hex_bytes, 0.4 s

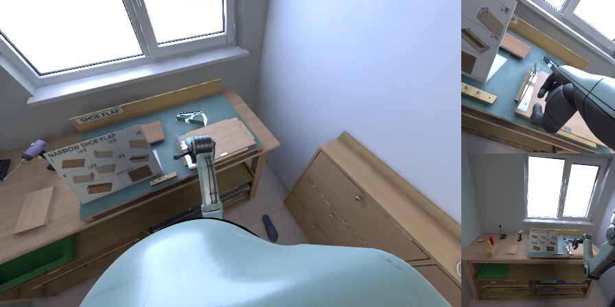R -192 706 500, -13 99 -2, -34 -3 94, 7, tips 22 38 129, 24 75 131, 8 52 89, -13 49 79. Base. Head -26 54. Camera 863, 0 81 59, 100 0 0

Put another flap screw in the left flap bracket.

C276EB8C881E85569DF0C800800800800800800800800800800800800800800800800800
